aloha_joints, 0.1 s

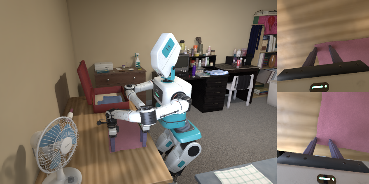R joints 89 -16 -99 88 -94 82 -76, 302 154 17, 5 0 -100, 2 -100 0, 52. L joints 94 31 -106 87 93 -75 56, 520 156 17, 4 0 -100, 1 -100 0, 52. Torso joints 256. Base. Camera 546 1185 783, -19 -92 -34, -98 21 -2
[1.645, 0.533, -1.856, 1.510, 1.618, -1.308, 0.980, 0.41, 1.552, -0.278, -1.732, 1.540, -1.635, 1.430, -1.332, 0.41, 0.256, 0.000, 0.000, 0.000]

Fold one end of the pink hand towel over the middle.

[1.641, 0.532, -1.857, 1.508, 1.615, -1.304, 0.979, 0.38, 1.550, -0.278, -1.735, 1.538, -1.637, 1.428, -1.332, 0.38, 0.256, 0.000, 0.000, 0.000]
